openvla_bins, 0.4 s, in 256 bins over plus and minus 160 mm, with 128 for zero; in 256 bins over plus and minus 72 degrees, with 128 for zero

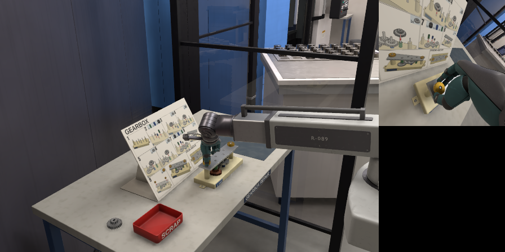R 68 138 1393, 4 92 38, 4 -38 92, 24, tips 15 28 122, 24 67 123, 6 67 123, -8 30 71, -17 31 62. Base. Camera 778, -3 -92 -39

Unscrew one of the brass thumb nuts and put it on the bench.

128 128 128 126 52 96 27 128 128 128 128 128 128 128 128 128 128 127 125 128 128 126 128 128 128
